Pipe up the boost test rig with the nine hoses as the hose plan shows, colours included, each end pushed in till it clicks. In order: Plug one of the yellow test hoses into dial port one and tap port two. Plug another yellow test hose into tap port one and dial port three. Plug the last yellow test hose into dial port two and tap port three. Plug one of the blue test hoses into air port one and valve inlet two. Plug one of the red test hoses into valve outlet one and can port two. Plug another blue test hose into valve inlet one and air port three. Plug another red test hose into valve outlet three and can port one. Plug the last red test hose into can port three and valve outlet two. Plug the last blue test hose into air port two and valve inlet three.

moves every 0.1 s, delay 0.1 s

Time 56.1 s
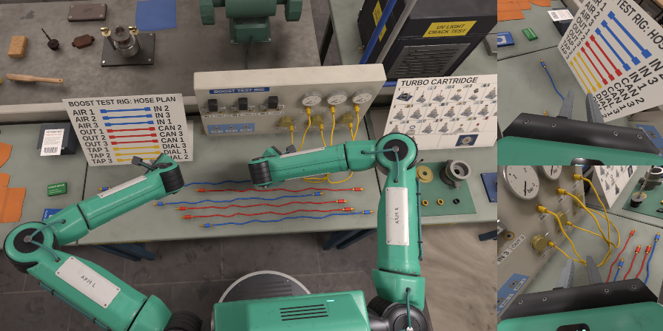C568 R539772369555567550567501425025e597698337 L412770359446571545554489583024e378697278

R472513493500515500500e448499498 L449514491498485503500
R471513492499515501500e450504496 L449514491498485502500e492515490
R471513492499514501500e453508495 L449515490498485502500e492519489
R471514493500514500500e459518495 L449515490498485502500
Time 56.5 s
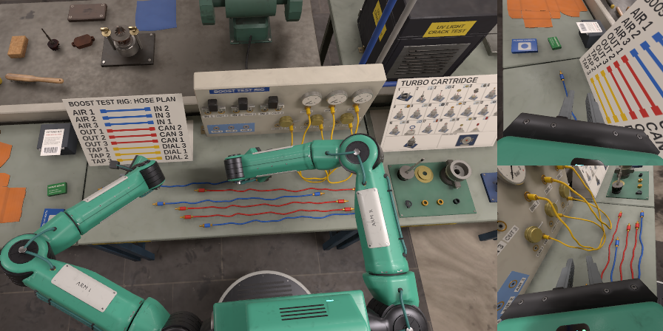C568 R526778366565567536548500412025e574696337 L389777356435570529535493593024e374702272

R472515493500515500500e462526495 L450516490498485503500
R476518493500515500500 L452518491498484503500
R482525494500515501500 L458525492498484503500
R488532495500516501500 L465531493498484502500
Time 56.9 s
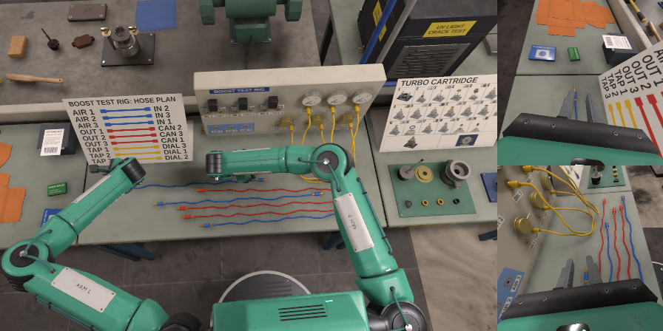C568 R514786363572566520527500404025e558705334 L367785352428569511512497599024e372707269

R498536497500515500500 L477534495498486502500
R506534499500511500500 L488533498499488502500
R507521500500506500500 L497520499
R504506499 L501505499500498500500
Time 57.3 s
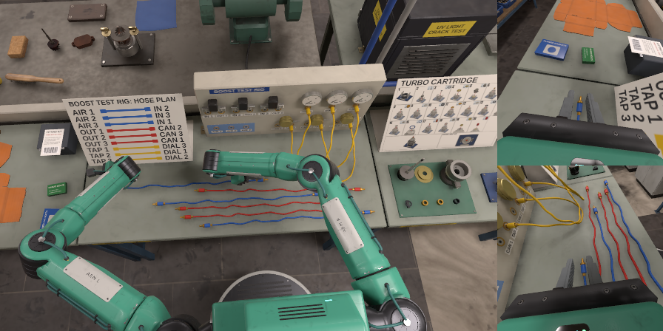C568 R513801363575566505508499400025e551721332 L358801351426567494493500600024e376714278

L501498498500500500500
L501498498
hold
hold
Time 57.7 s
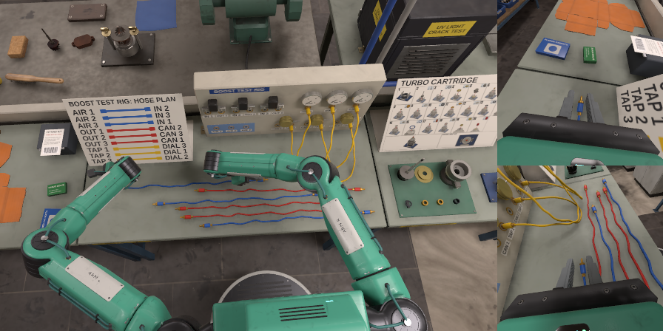C568 R513801362575566505508500400025e551721332 L358801351426567494492500600024e376715278

R502499500 L502499500
R503499500 L504498500
R503499500 L504498500
hold
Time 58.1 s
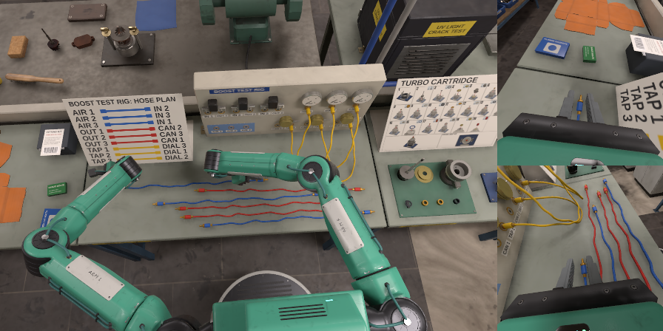C568 R514801363575566505508499400025e552721332 L359801351426567494493500600024e376715278

hold
hold
R501512498 L503510502
R501525497 L505522504500501500500
R501531497 L505528504
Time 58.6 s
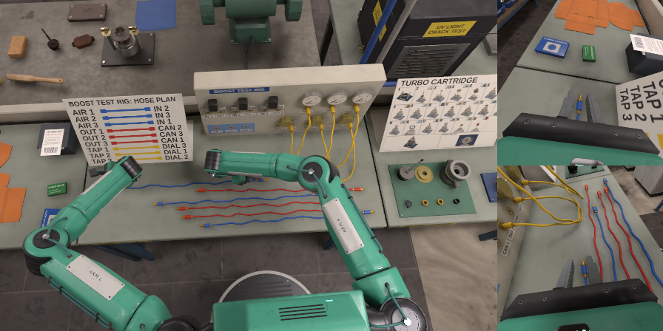C568 R514802363574567505507500400025e551722332 L359802352426567494493500600024e377715279

R501528499 L503526502
R501521498 L502520500
R501514498 L502513499
R501507499 L502506499
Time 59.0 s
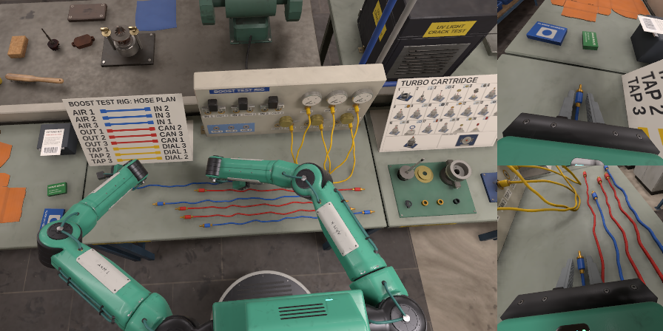C568 R514815362575566505507499400025e548731330 L360814353426567495493501600024e380721284

L501501499
hold
hold
R501500499500500501476 L501499499500500500477
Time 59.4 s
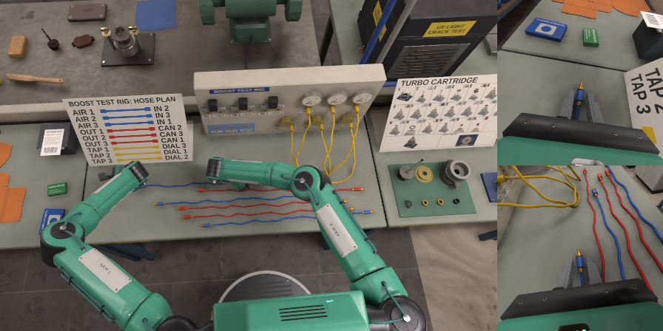C568 R514816362575566505508500400024e548732329 L360815353426567495493500600024e381722284

hold
hold
hold
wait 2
R498483498500497500500 L505483499500503500500
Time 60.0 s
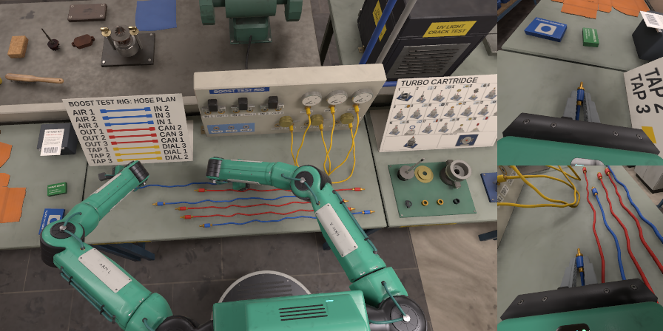C568 R514816362574567505508500400014e548732329 L360816353426567495493500600014e381722284

R494465498500493500500 L509466499500507500500e491479488
R491451498501490500500 L513452500501510499500
R492448499501489500500 L516450501501511499500
R495451502500486500500 L521453504501514499500
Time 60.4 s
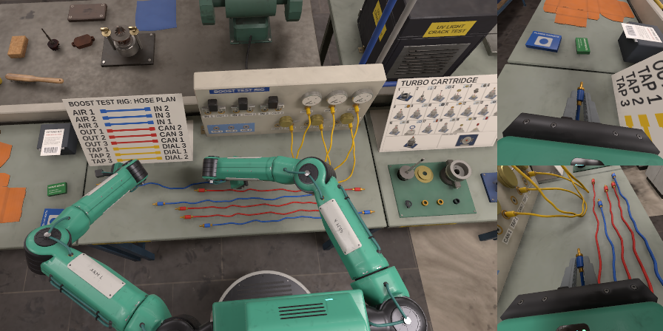C568 R510802362573567514519500402014e549722331 L364801354426568504505499600014e377715279

R499457506500483499500 L525459508501517499500
R502465509500482499500 L528467510501518499500
R504471510500482500500 L528473511502518499500
R505474509500482500500 L529476511502518499500
